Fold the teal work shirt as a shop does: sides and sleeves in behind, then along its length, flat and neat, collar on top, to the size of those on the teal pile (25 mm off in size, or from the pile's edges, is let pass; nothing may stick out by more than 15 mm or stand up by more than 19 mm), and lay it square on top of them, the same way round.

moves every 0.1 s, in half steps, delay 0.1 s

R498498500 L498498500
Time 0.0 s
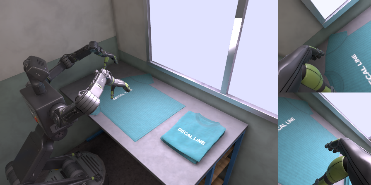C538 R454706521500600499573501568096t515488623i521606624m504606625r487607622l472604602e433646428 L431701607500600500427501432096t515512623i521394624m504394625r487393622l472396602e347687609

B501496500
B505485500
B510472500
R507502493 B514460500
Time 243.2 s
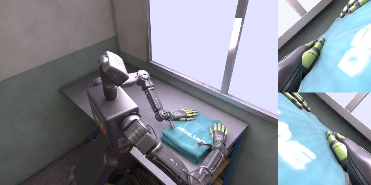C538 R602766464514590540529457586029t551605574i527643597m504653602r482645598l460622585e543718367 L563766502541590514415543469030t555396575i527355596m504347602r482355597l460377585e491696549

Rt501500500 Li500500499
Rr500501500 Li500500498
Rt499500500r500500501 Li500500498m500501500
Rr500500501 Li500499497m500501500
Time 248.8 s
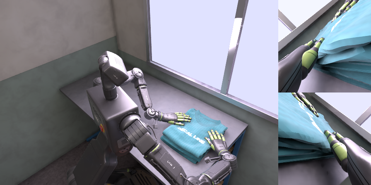C538 R594766448499589546498454589030t556604574i527643597m504653603r482645598l460622585e540718362 L547765494546589499411546501029t556396574i527357597m504346602r482355597l460377584e481697559

Rt501500500 Lt498500501l500501501
Lt497500501
Rm500502496 Lt497500501i501500501m499502501l500501502
Rt499500500m500502495 Lt497499501
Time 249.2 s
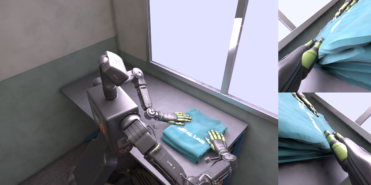C538 R594766448499589546498454589030t556604574i527643597m504653603r483644598l460622585e540718362 L547765494546589499411546501029t553396574i527357597m504346602r482355597l460378585e481697559

Rt500499500m500502494r499500500 Lt499500501l500500501
Rm500502496 Lt498500501i501500500m500501502
Rm500499502 Lt499500501i500499499m500502503
Rt500500501m500498504 Lm500501502
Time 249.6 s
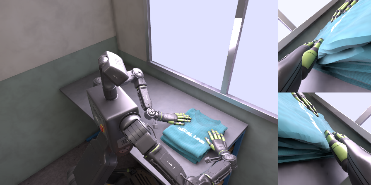C538 R594766448499589546498454589031t555604574i527643597m504655598r482645597l460622585e540718362 L547765494546589500411546501029t552395575i527356597m504347601r482355597l460377585e481697559

Rt499501501
hold
Rt499500500 Ll501500500
Rt501500500r500499501 Lt500501500i500501500
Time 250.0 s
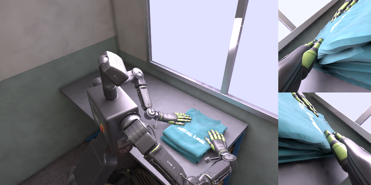C538 R594766448499589546498454589030t555604575i527643597m504654601r482645597l460622585e540718362 L547766494546589500411546501029t552395575i527355595m504347602r482355597l460377585e481697559

Rt501500500
R498494500 L498498500i500502501
R498486500r501500501 L498490500t499500501i500502502m500501502
R498478500 L496482500t500500501i500502502r499500501l499501500
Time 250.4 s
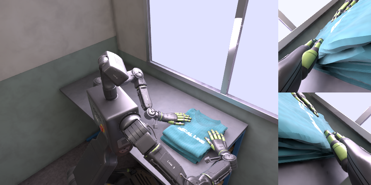C538 R594766448499589545498455589030t556604574i527643597m504654601r482645598l460622585e540718362 L547765494546589500411546501029t551395574i527356596m504347602r482355597l461377585e481696559

R498470502t501499500 L496474500i500501501l499500500
R498466502t499500500r500501498 L498468500t501500500i500499500m500499498r500501500e504476504
R498466500500498500500t499500500r499502497 L498468500t504500499i500499500m500497496r500499498e504476504
R496472496r499502498 L496474496500502500500m500498498r501500499e502482504
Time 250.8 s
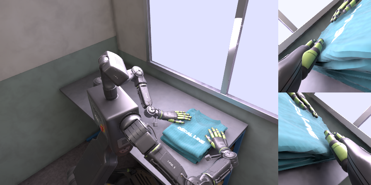C538 R594761449499589545498455589030t556604574i527643597m504653602r483645598l460622585e540715361 L547761494545589500411545501028t551395575i527357597m504348604r482356598l460377585e481693560

R491480493500494500500r499501498 L491478495500504500500m500501500e498488504
R486482483500488500500t501500500r500502498 L481482488500510500500m500502502e493486511
R481484476500484500500r500499500 L472486483500518498500t501501500e489484513
R477490470500480500500 L468490479500520498500e489488511
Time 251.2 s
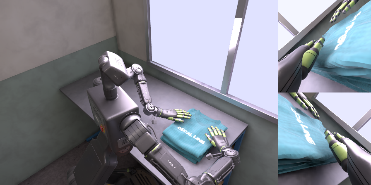C538 R592756446497589545494455589030t555604574i527643597m504653602r482645597l460622585e541713359 L545756492545589498411545504029t555396574i527357597m504347602r483356597l460377585e480690561

R475494468502478500500 L468494479500520500500e489492509
R475498470502478500500 L468500479498522500500
R477502470500480500500 L468504477498522500500e479510512
R477508472498480500500 L470510477500522500500t499500500e475522513
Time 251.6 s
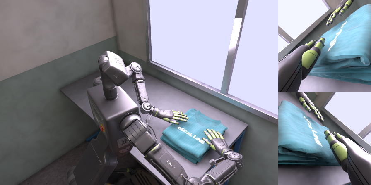C538 R587755440490589545480454586030t556604574i527643597m504653602r482644597l460622585e540711357 L538755487545589491413546518029t556397574i527357597m504347602r483356598l460377585e477688564

R477510476500480500500 L474512481500520500500
R484512484500486500500 L481514488498512500500
R491516491 L487518493498506500500t499499500
R496524498500498502500 L494524499
